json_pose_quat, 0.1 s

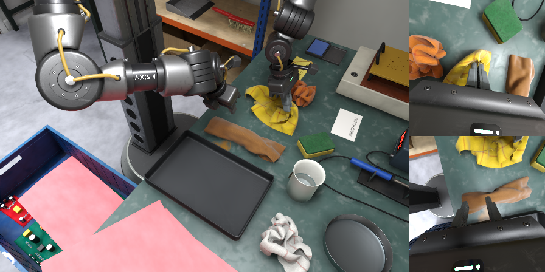R 357 -113 123, 8 42 -90, 100 -1 8, 39. L 498 41 73, 36 0 -93, -1 -100 0, 2. Base. Camera 637 -634 741, -35 51 -79, 83 56 0
{"right": {"position": [0.357, -0.113, 0.123], "rotation": [0.124, -0.686, -0.694, -0.182], "gripper": 0.039}, "left": {"position": [0.498, 0.041, 0.073], "rotation": [0.000, -0.983, 0.005, -0.182], "gripper": 0.002}, "base": [0.000, 0.000, 0.000]}

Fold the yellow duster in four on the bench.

{"right": {"position": [0.358, -0.113, 0.123]}, "left": {"position": [0.512, 0.040, 0.056], "rotation": [-0.001, -0.979, 0.005, -0.203], "gripper": 0.000}}
